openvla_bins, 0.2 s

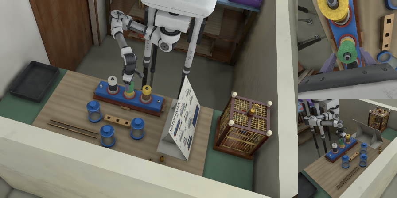R -124 -93 1650, -6 60 80, -27 76 -59, 72. Base. Camera 1446, 7 -60 -80

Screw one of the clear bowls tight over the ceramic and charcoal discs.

125 120 109 127 127 127 148 128 128 128
